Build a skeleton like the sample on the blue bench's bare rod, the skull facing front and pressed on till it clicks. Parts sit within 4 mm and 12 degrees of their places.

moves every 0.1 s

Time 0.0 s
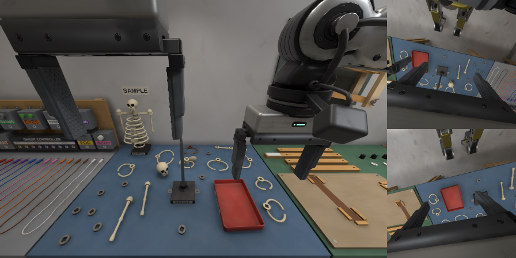C526 R535547294500600500400500500110e603504274 L480519283500600500400500500110e412480263 E500526

hold
B501500496
B503500486
B507500472
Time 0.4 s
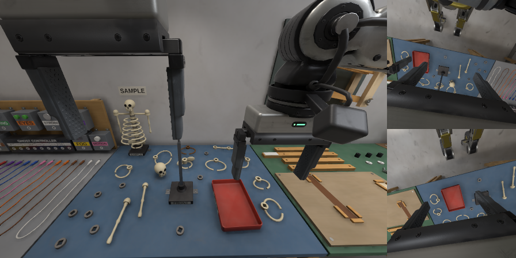C526 R535547294500600500400500500110e603504275 L480519283500600500400500500110e412480262 E500526

B510500459
L501500501 B513499447
R501500500 B515499437
B517499430
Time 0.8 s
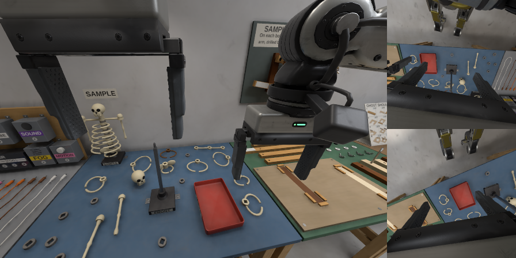C526 R535547294500600500400500500110e603504274 L480519283500600500400500500110e412480263 E500526

R501500500 B517499426
B518499425
L501500500 B518499426
B517499430
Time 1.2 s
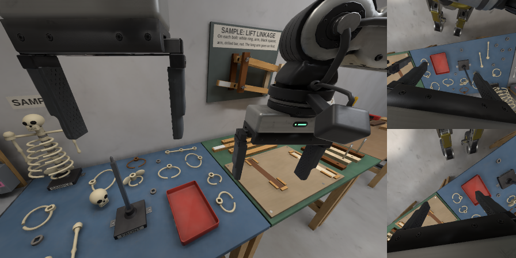C526 R535547294500600500400500500110e602504276 L480519283500600500400500500110e411480260 E500526

B515499437
B512499446
B510499457
L499500499 B507499470
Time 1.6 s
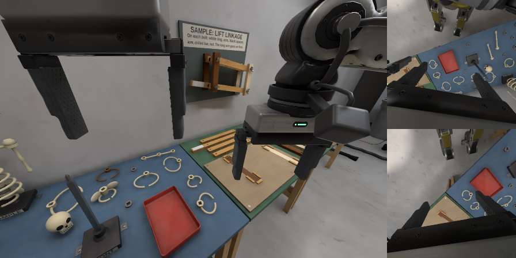C526 R535547294500600500400500500110e602504275 L480519283500600500400500500110e412480262 E500526

R499500500 B504500484
B501500498
B501500510
B503500521
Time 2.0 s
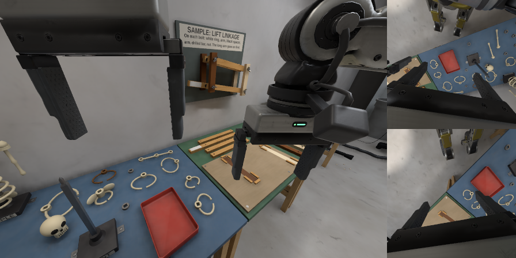C526 R535547294500600500400500500110e604504274 L480519283500600500400500500110e412480264 E500526

L499500500 B506501532
R499500501 B508501542
B509500551
R499500500 B510500559
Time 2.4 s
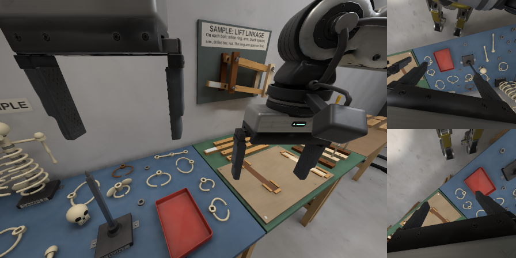C526 R534547294500600500400500500110e604504272 L480519283500600500400500500110e413480264 E500526

B511501567
B512501572
B513501576
R500500500 B513501579
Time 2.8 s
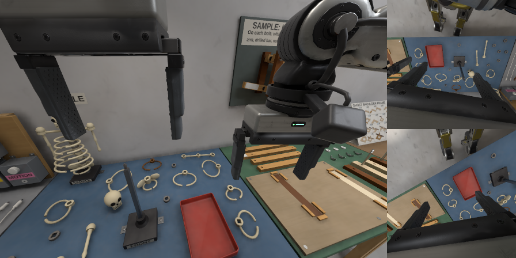C526 R534547294500600500400500500110e604504271 L479519283500600500400500500110e413480265 E500526

L500500500 B513501580
B513501580
B513501578
B513501574
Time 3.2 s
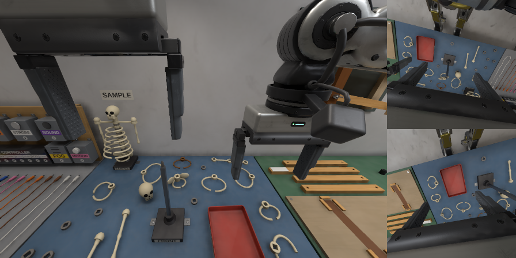C526 R534547294500600500400500500110e604504271 L479519283500600500400500500110e413480265 E500526

R500500500 B512500569
B510500562
B509501555
B508501546
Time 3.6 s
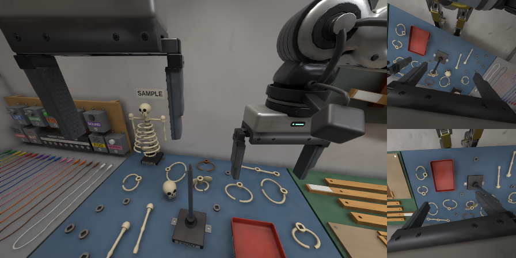C526 R534547294500600500400500500110e603504275 L479519283500600500400500500110e412480263 E500526

R500500500 B506500536
B504500525
B502500515
R501500499 L501500500
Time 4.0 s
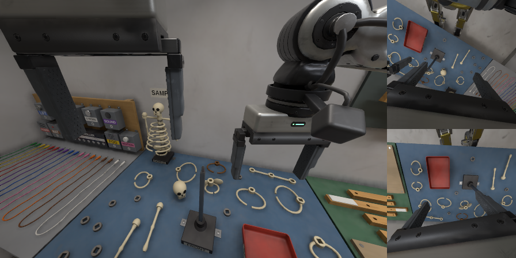C526 R534547294500600500400500500110e603504274 L479519283500600500400500500110e412480263 E500526

hold
hold
hold
hold
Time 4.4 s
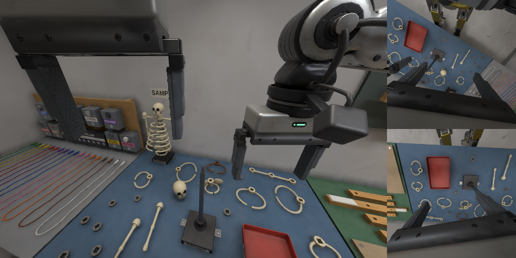C526 R535547294500600500400500500110e603504274 L480519283500600500400500500110e412480263 E500526

E500502
E499509
E498515
E498514
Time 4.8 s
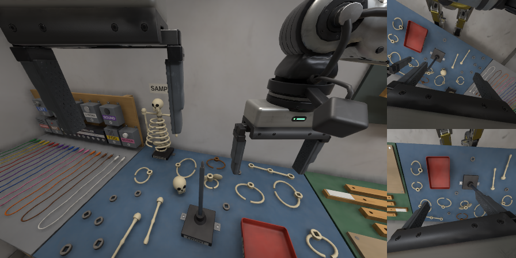C528 R534547294500600500400500500110e603503275 L480519283500600500400500500110e412479263 E500528

hold
hold
hold
hold
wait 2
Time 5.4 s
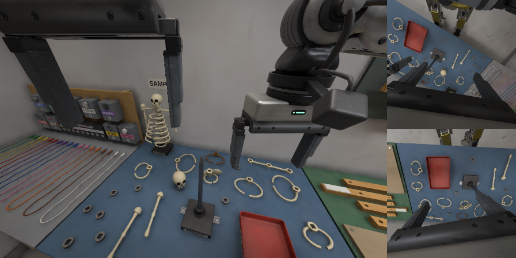C530 R534546295500600500400500500110e603503275 L479518283500600500400500499110e412478263 E500530

R500505504498503500500 L501507499498497500500
R499510508496507500493 L501515498496494500492
R498517514494511500500 L502524497493490499500
R497521518492514501494 L502531496491486499495e497506507
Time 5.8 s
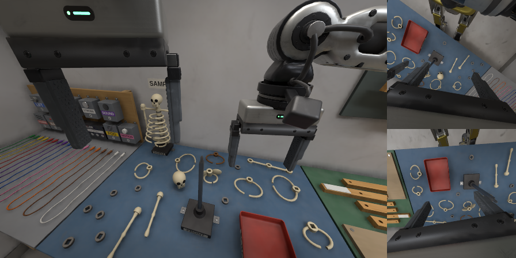C530 R534551299499600493401500512097e602505278 L480526282501600493401500488097e411480265 E500530

R497524520491516502500 L503535496491484498500e496507507
R498524521491517502495 L504536496490484498494e495509508
R497524521491517503500 L504536495490484497500e494511509
R496524522491517503495 L504536495490484497494e493512510
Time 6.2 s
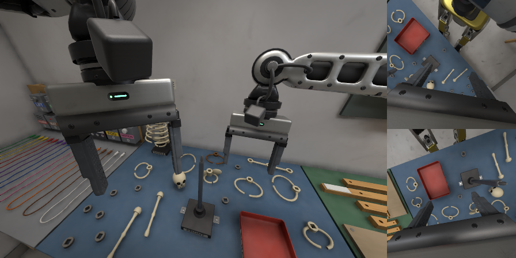C530 R532561308492598480407500536087e600510283 L481541280508598479406500465085e409483268 E500530

R496524522491517504500 L505536496491484496500e492512510
R496524522491516504494 L505536496491484495494e491513509
R495523521492516505500 L505536496492484495500
R495523521493517506495 L505536497492484494495
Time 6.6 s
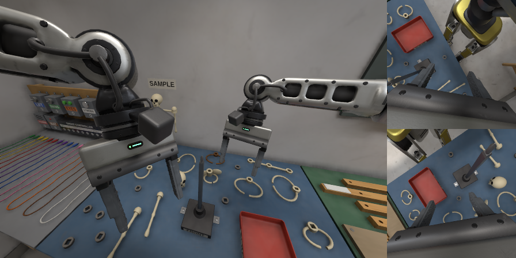C530 R530572317480593471418500558076e598517287 L484557279521593470418500443074e406489272 E500530

R496524522493517506500 L505535497492484493500
R495524523493517506495 L505535497492484493494e490517507
R494523523493517507500 L505535498493484493500
R495523524494517508494 L506535498494484493495
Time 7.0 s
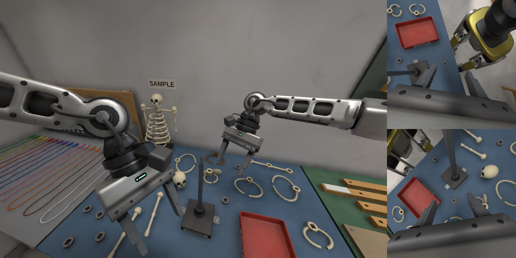C530 R528582327463587468436500577065e596525290 L486572277538586467434500425063e402497276 E500530

R495523524495517508500 L506535498494484492500
R495523524495517508495 L505535498494484492494
R495523524495516508500 L505535499495483492500
R495523525496516509495e496518503 L505535499495483491494e486534505
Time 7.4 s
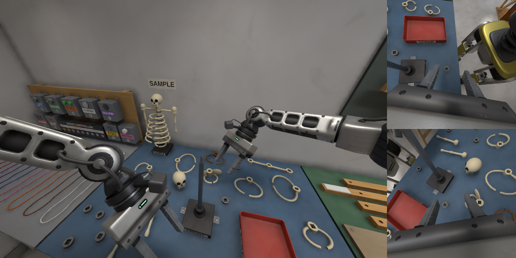C530 R526592338445579473456501590055e595535292 L489588277555578471454500411051e398507279 E500530

R495523525497517509500 L505534499496484490500e483542503
R495523525497517509495 L505535500497484491495e485542502
R495523527498517509500 L506537500497484491500e491539503
R496524528498517509497 L506538500498486491500e496537504
